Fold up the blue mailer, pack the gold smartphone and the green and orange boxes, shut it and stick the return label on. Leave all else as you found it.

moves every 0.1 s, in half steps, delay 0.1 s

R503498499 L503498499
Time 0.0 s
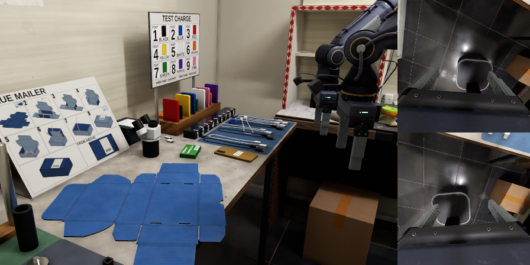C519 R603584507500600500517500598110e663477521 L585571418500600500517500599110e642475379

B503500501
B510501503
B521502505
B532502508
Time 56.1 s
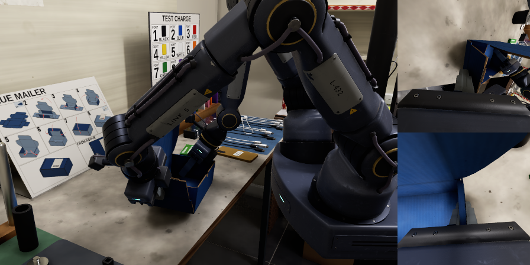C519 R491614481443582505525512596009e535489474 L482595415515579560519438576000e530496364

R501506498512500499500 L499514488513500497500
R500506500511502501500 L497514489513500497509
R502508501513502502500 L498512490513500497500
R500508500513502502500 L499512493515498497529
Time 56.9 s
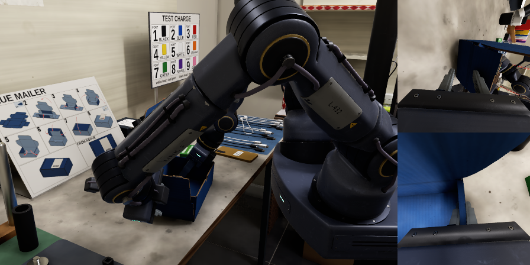C519 R491615480446584513524501597009e539490463 L483598416519563575515422561048e526506357

L511504557495500502500
L507514548478500507500
L501516537467498512500
L498516526462496517503
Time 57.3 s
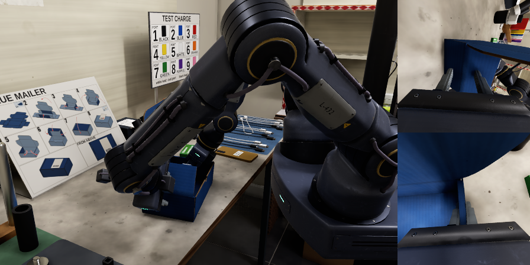C519 R491615481447584513525500597009e539490462 L485598426519562576515421560048e524505361

R500504500503498508500 L497514519458496521503
L495512511459496524500
L489512503460494526500
R500506500 L487514498461492527497
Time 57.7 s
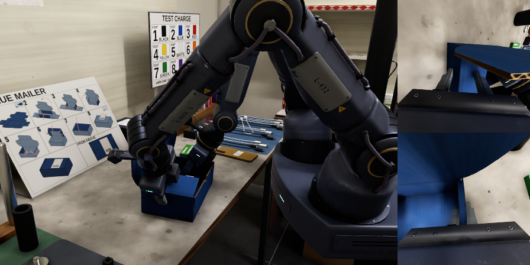C519 R491615481447584514526500597009e540490462 L484601431507584554523446581051e527495373

L487514495466492532500
L487516495469492534494
L486518497474492538500
L484524501477490540492
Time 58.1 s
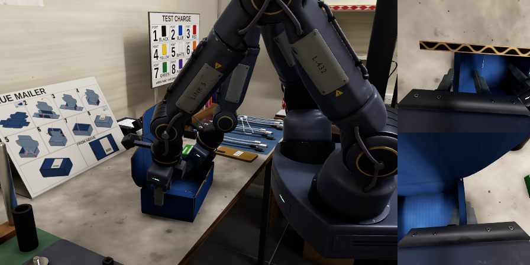C519 R491615481447584514525500597009e540490462 L482604431488593535527469591043e532488388

L487528504481492542500
L488530505481492542495
L489530503488494537500
L490530502493496530492
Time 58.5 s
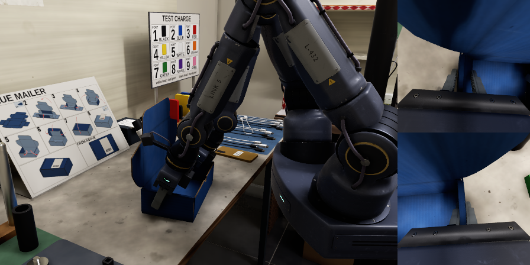C519 R491615481447584513525500597009e540490462 L478610432457588517526494596030e534487409

L494520495498498517500
R498502499 L496510494497498505489
L497506492
L497504492498498499490
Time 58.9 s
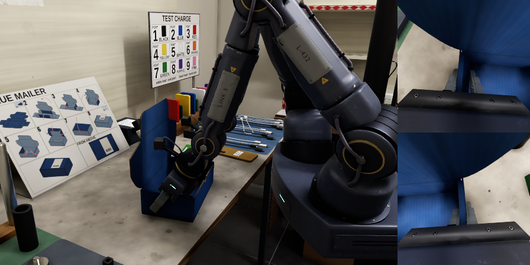C519 R491615481448585513526500597009e539490462 L477612432444582516526499597023e533490417

L497502489498498499490
L497500489496498500490
L497500492496498500490
L497500492496498500492
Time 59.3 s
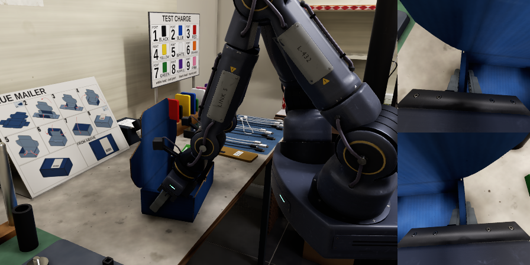C519 R491615481448584514526500597009e539490462 L477612431445582516525498597017e533490414

L498500495496498500493
L499502497496498500494
L500502500498500499495
L500502500498500499495
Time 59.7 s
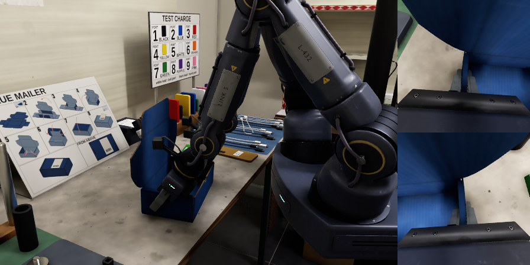C519 R491615481447584514526500597009e540490462 L476611430444582515525500597009e533489416

hold
hold
L500508500501498498508
L500516500
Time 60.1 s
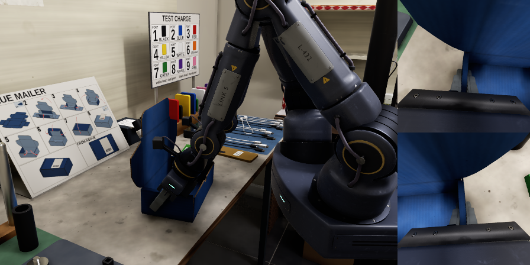C519 R491615481447584514526500597009e540490462 L476611430444582514525500597009e534489416

L500522500
L501528498
L501532498
L503526499
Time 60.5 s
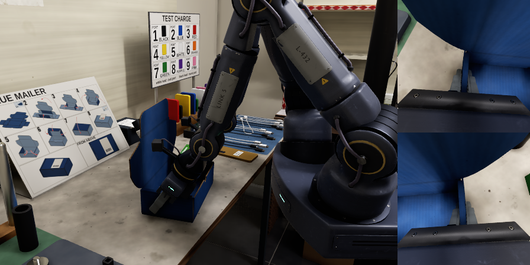C519 R491615481448584514526500597009e539490462 L476614430444582515525500597010e532491416

L503528499
L501530498
L501530498
hold
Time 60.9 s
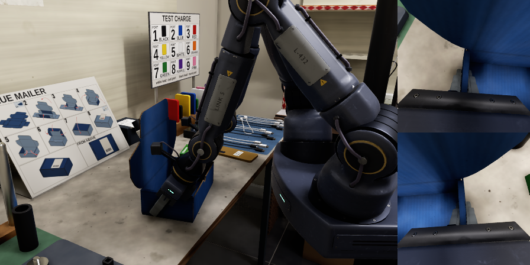C519 R491616481448585513526500597009e539491462 L476615431446583514525500597010e531492417

hold
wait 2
L500518500501500507490
R500498500 L502512501
R502496501 L502504501
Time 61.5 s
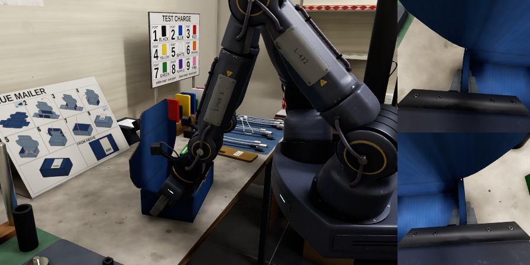C519 R491615481448584514526500597009e539491462 L476615431447583514525500597009e531492417

R502496501503498508519 L502500501502500505518
L501500503
hold
R502500501502498505500
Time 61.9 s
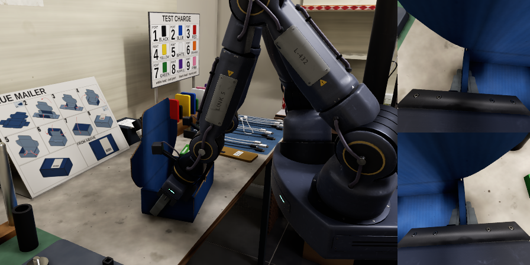C519 R491615481446583514525500597017e540490461 L476615431445582514525500597013e531492417

hold
hold
R506498501 L507498499
R527466496 L525470495
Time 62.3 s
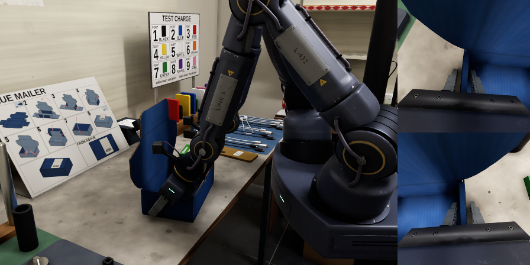C519 R491614481445582514525500597028e540491461 L476614431445582514525500597027e531492417

R550430490 L546438490
R565410488499502502500 L559416485
R568416499499504497512 L561418482499498497500
R564440533496508487500 L558428469497498492500
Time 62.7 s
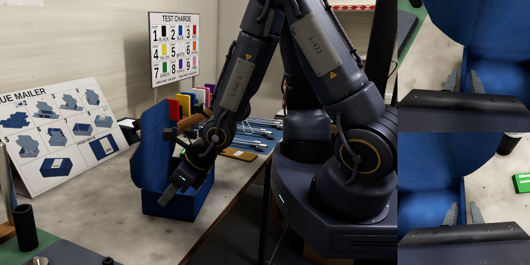C519 R500603479445582514525501597028e558481461 L484603429444582515525500597027e543482413

R566464565491512478525 L559434456496498487500
R564484586489514474500 L560442445495498479500
R563494593488516471521 L560448439495496475500
R563496597489516469500 L561450433493496474500
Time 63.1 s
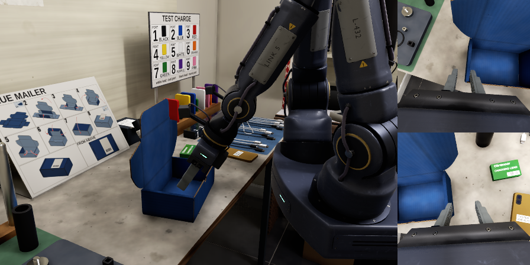C519 R512594488455588513531502595051e574472473 L495591422450586512524500597027e564472404

R563494597489516469512 L560454436493496474500
R562494594489518469500 L539472459495498484500
R561494596489518469512 L514490482496498494500
R560500598489516469500e472502542
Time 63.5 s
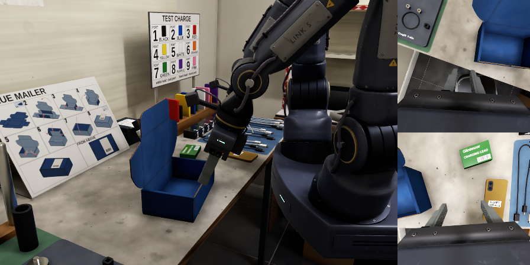C519 R526593509478597507543503590076e576469488 L507581409466594509522499598027e580469394

R557510590490516472503 L500500500
R541532564495512479500
R522552536497506487500
R511560519e420524542
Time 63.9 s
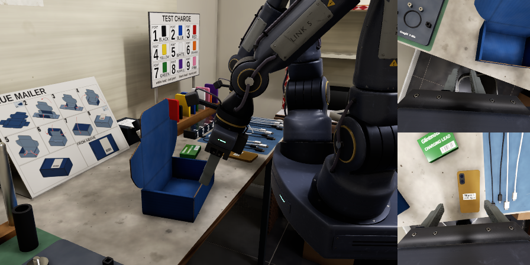C519 R536596526497600500552501585091e569470498 L507581408466594507521500598027e580469394

R508538511499502497500e444518521
R505514503
hold
hold
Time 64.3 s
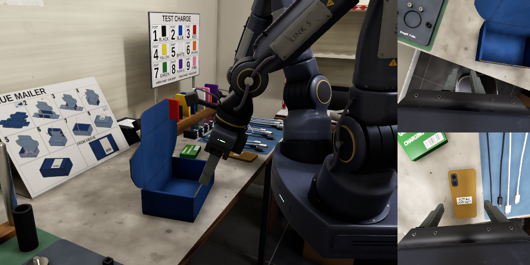C519 R538604529500600499554500584091e557474504 L507581408466594507521500598027e580469395

hold
hold
L501498498
L502496496
hold
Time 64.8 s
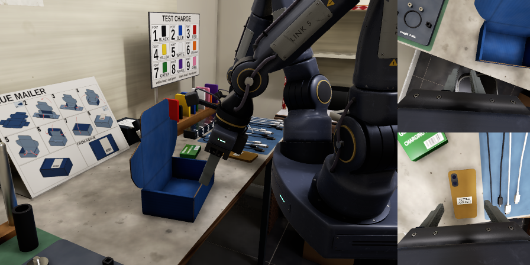C519 R538604529500600500554500584091e557474504 L507580408466594507521500598027e580469395

hold
hold
R502532501
R504564502
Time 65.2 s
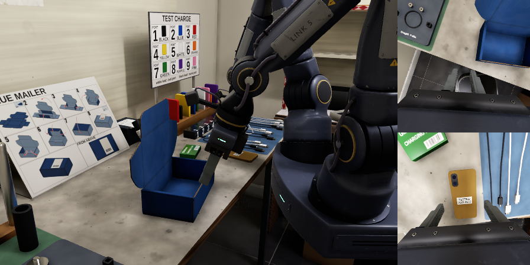C519 R538604529500600500553500585091e557474504 L507580408466594507521500598027e580469394

R506568501500502500500
R503552499
R504528497
hold
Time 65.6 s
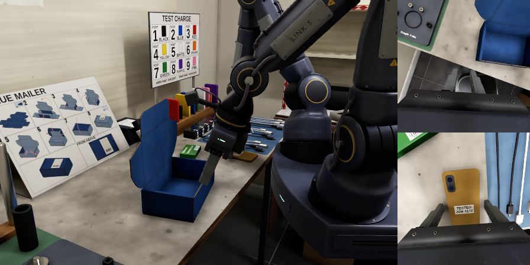C519 R538617529500600500554500584091e546481516 L507580408466594507521500598027e580469394

hold
R500498500500500500460
R500498500500500500460
R500498500500500500460
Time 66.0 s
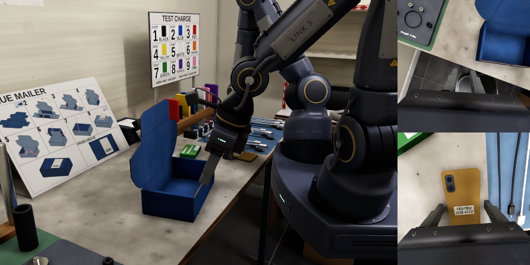C519 R538618529500600500554500584091e545482517 L507580408466594507521500598027e580469394

R503498499
R503498499500500500460
R503500499500500500460
R503500499500500500490
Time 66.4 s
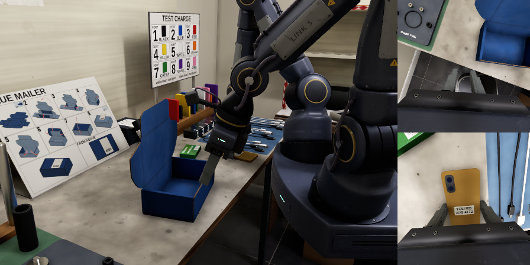C519 R538618529500600500554500584072e545482517 L507580408466594507521500598027e580469394

R503500499500500500490
R503500499500500500490
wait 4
R500462500
R500426500e571450440
R498414495502496501500e597448446
R497424489502492501500e596462466
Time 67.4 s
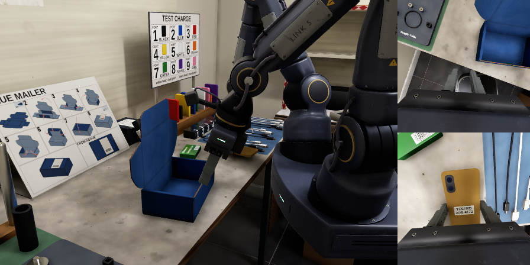C519 R538611529500600499554501584072e552477511 L507580408466594507521500598027e580469394

R491434487500486500500e589472485
R490442484500484500500e585482501
R481452470500468500500e567490505
R469460451500450500500e542496501
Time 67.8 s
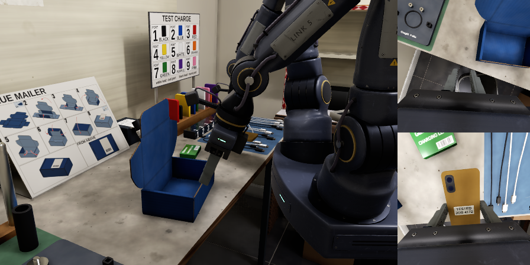C519 R536597527500600500546500589072e571470507 L507580408466594507521500598027e580468394

R462476442501440498500
R458488441500438500500
R459498439500436500500
R459500439499436502500
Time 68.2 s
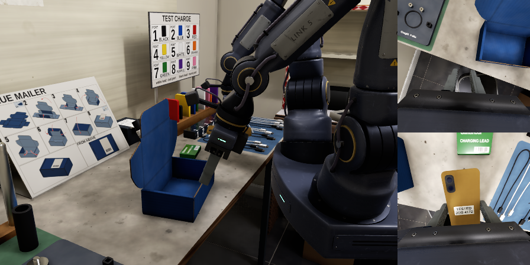C519 R530591517501600500513500599072e575470506 L507580408466594507521500598027e580469394

R459500439499436502500
R459500439497436501500
R459500439498436499500
R459500439500438500500
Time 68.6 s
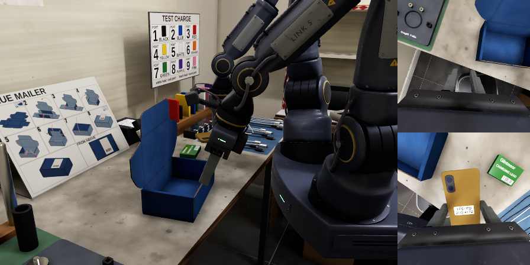C519 R520591503500600500462500592072e568471502 L507580408466594507521500598027e580469394

R458500433499436502500
R458500429499438502500
R455498421499442502500e463514459
R451498407500444500500
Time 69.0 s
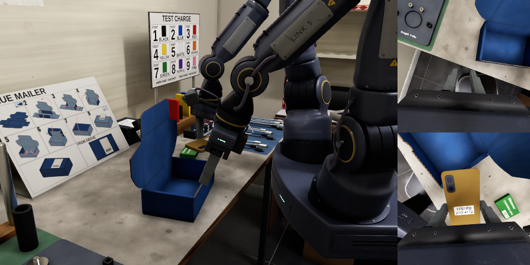C519 R511592489500600500425500566072e560472496 L507580408466594507521500598027e580469394

R451500399498454499500
R454502396497466501500
R458504398499476502500
R460510399499480502500
